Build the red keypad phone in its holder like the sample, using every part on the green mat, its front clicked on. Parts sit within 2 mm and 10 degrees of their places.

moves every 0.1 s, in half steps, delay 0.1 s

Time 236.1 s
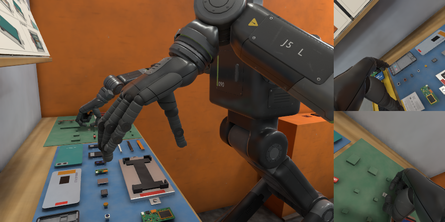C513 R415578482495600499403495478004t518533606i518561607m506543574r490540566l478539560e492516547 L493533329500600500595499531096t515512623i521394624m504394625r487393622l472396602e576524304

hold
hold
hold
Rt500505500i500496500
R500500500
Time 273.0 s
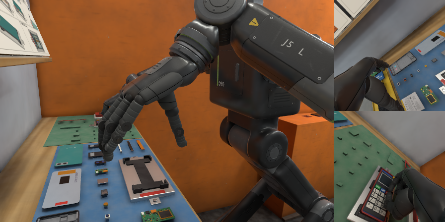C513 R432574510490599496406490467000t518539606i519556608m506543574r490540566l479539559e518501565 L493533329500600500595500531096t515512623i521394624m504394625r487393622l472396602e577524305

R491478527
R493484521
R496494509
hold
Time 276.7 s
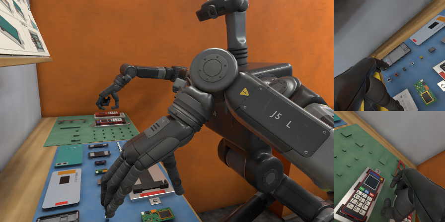C513 R428564516500600500406500466016t517525607i517569608m506543574r490540566l479539559e517520565 L493555329501600500595499531096t515512623i521394624m504394625r487393622l472396602e576545301

R490498498498500499500
R471498496496500498500
R446500494494500498500 L500500500
R423502493494500499500
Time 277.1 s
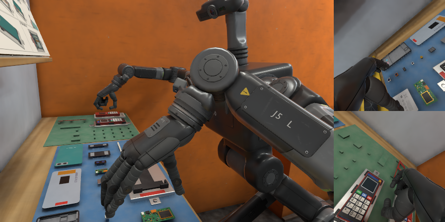C513 R422564515501600498406500466016t517525607i517569608m506543574r490540566l479539559e512522563 L493555329501600500595500531096t515512623i521394624m504394625r487393622l472396602e576545301

R406502490492500499500
R396502488490500498500e411528453
R394504487491500496500
R392504488492500499500
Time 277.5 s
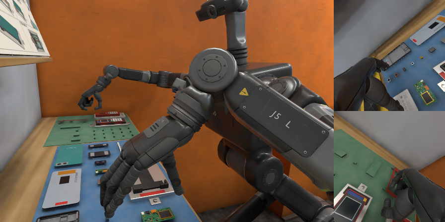C513 R402565513504600491406500466016t517525607i517569608m506543574r490540566l479539559e494528554 L493555329501600500595500531096t515512623i521394624m504394625r487393622l472396602e576545301

R394510489492500499500
R393510491492502499500
R402516490492502499500
R419518491494500499500
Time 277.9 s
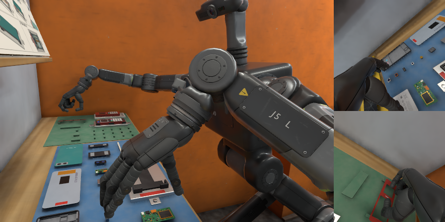C513 R382568510506599485406501466016t517525607i517569608m506543574r490540566l479539559e480532541 L493556329501600500595499531096t515512623i521394624m504394625r487393622l472396602e576545301

R440518494496500500500
R460520496496502500500
R478518499
R492510503
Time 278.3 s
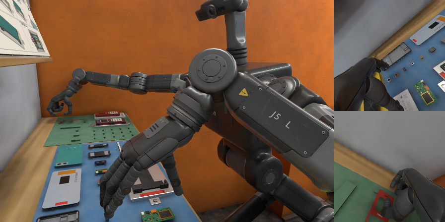C513 R371572509507598481406500466016t517525607i517569608m506543574r490540566l479539559e467530522 L493556329501600500595499531096t515512623i521394624m504394625r487393622l472396602e576545301

R499500502
hold
hold
hold
hold
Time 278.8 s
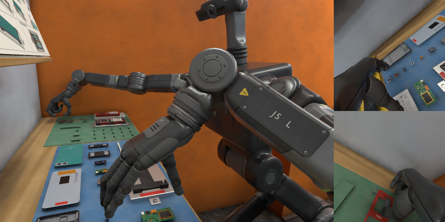C513 R370573509507598481406500467016t517525607i517569608m506543574r490540566l479539559e465530519 L493556329501600500595499531096t515512623i521394624m504394625r487393622l472396602e576545301

R504498502
hold
hold
hold
R502514501502500501500
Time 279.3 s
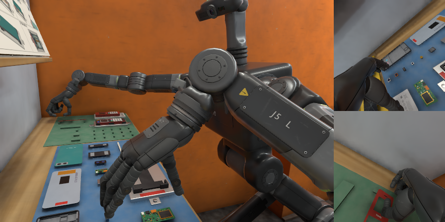C513 R370573509507598481406500467016t517525607i517569608m506543574r490540566l479539559e465530519 L493556329501600500595499531096t515512623i521394624m504394625r487393622l472396602e576545301

R502528501504500502500
R502530501
R502520501
R502508501
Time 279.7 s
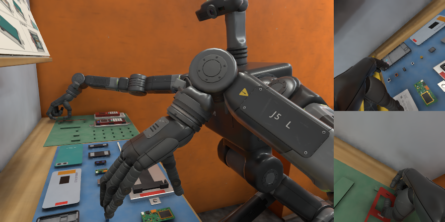C513 R370579509506598483406500467016t517525607i517569608m506543574r490540566l479539559e466533519 L493556329501600500595499531096t515512623i521394624m504394625r487393622l472396602e576545301

hold
R503500499
Rt500503500i500497500
R503498499t501505500i501495500
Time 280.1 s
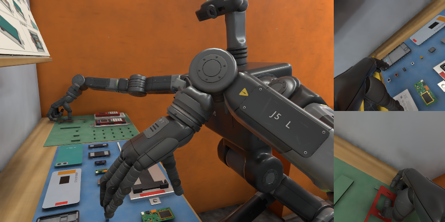C513 R370580509506598483406500467016t517525607i517569608m506543574r490540566l479539559e466533519 L493556329501600500595499531096t515512623i521394624m504394625r487393622l472396602e576545301

Ri501494500
Ri501494500
Ri501495500
Rt500501500i501494500
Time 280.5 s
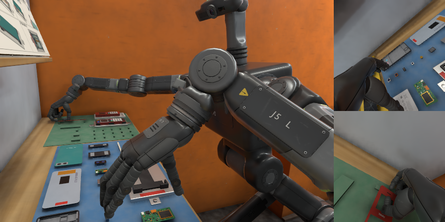C513 R370580509506598483406500467007t518530607i518562608m506543574r490540566l479539559e466533519 L493556329501600500595499531096t515512623i521394624m504394625r487393622l472396602e576545301

Rt499503500i500495500
Rt500501499i500499499
Rt500502498i500498498m500500499r500500499l500500499
Rt501503498i501496497m500500497r500500497l501500497
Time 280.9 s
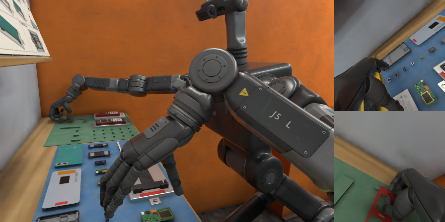C513 R370579509506598483406500467005t517531607i518559608m506543574r490540566l479539559e466533519 L493556329501600500595499531096t515512623i521394624m504394625r487393622l472396602e576545301

Ri501495498
Rt500503499m500500497r500500497l501500497
Rm500500497r500500497
Rm500500497l500500498
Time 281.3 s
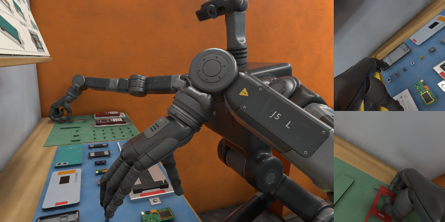C513 R370580509506598483406500467004t518532607i519559608m506543571r490540562l479539556e466533519 L493556329501600500595499531096t515512623i521394624m504394625r487393622l472396602e576545301

Rm500500497r500501497l500501498
hold
R502494501m500501498l500501499
R502488501
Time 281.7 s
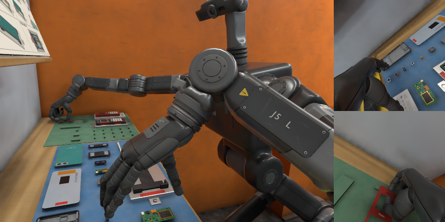C513 R370580509506598483406500467004t518532607i519560608m506543567r490541559l479540554e466533519 L493556329501600500595499531096t515512623i521394624m504394625r487393622l472396602e576545301

R503478499
R503470499
R506466501502500501500
R516464498504500502500
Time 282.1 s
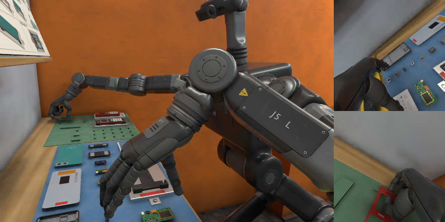C513 R370575509506598483406500467005t518532607i519559608m506544566r490541559l479541553e466531520 L493556329501600500595499531096t515512623i521394624m504394625r487393622l472396602e576545301

R530464496506500502500e531498564
R549468493506500502500
R568470490507500503500
R582476485509500504500
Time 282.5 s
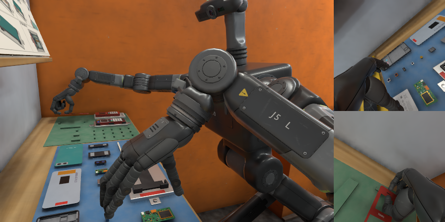C513 R375570509505599486406500467005t518532607i519559608m506544566r490541559l479541553e472531531 L493556329501600500595499531096t515512623i521394624m504394625r487393622l472396602e575545301

R595482482510500502500t500503498i500496498m500500499r499501499l500500499
R602488481510498502500i500498500
R601494483510498502500t500501501i500499502m500499508r500499508l500499506
R601502483510500502500t500503502i500497502
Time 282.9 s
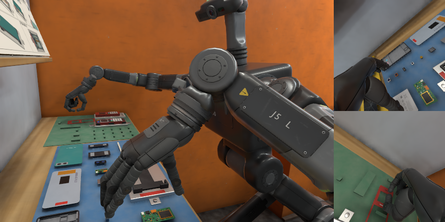C513 R396566505501600495406500466000t518535605i519554606m506544566r490542558l478540553e490530551 L493556329501600500595499531096t515512623i521394624m504394625r487393622l472396602e575545301

R597508483510500502500t500504502r500499506
R585512484510498502500t499504501
R550508491t499505500
R517504496502500501500t500501499i500498499
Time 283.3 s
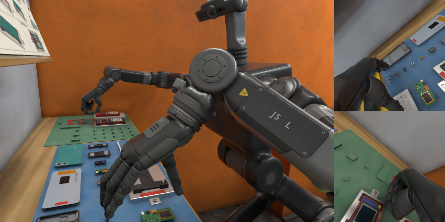C513 R414568502499600502406500466000t517539607i519552609m507543574r490540566l478539559e500527558 L493556329501600500595499531096t515512623i521394624m504394625r487393622l472396602e575545301

Rt501502498i501497498m500501499r500500499l501500499
R500498500t501502498m500500498r500500497l501500498
Rm500500497l500500497
R497496501t500502499l500500498
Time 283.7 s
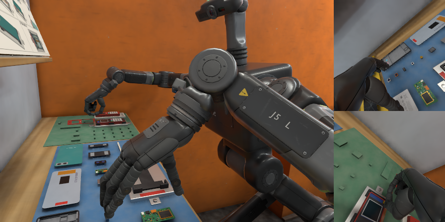C513 R415569502499600502406500466000t518540606i520551608m507543572r490540564l479540558e500527558 L493556329501600500595499531096t515512623i521394624m504394625r487393622l472396602e575545301

R481494503502500501500t500498500i499503500m499500500l501500500
R462492503504498502500t500492501i499510500m500500503r500500502l500500502
R439494506505498504500t500490501i498513500m500500502
R424498511505498504500t500492501m500500502r500500502l500500502
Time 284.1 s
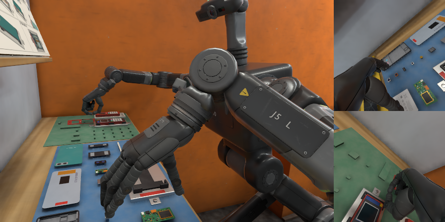C513 R409568503498600504406500466001t518535607i519558608m506543573r490540564l479540558e495529554 L493556329501600500595499531096t515512623i521394624m504394625r487393622l472396602e575545301

R410502511507498505500t500496500
R408506512507496505500
R417512510507496505500t500499499
R432518510507498505500
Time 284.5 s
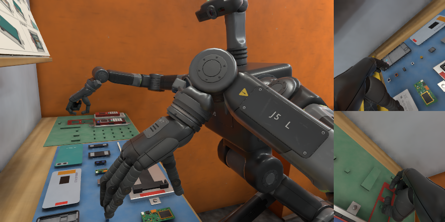C513 R391569505496600507407499464010t518529607i518565608m506543574r490540566l479539559e483532545 L493556329501600500595499531096t515512623i521394624m504394625r487393622l472396602e575545301

R454520506
R477518503502500505500
R493510501
hold
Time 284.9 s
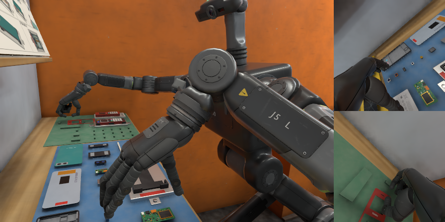C513 R382574506493599510407498463010t518529606i518565608m506543574r490540566l479539559e479534540 L493556329501600500595499531096t515512623i521394624m504394625r487393622l472396602e575545301

R502498501502500501500
hold
hold
R502508501502500501500
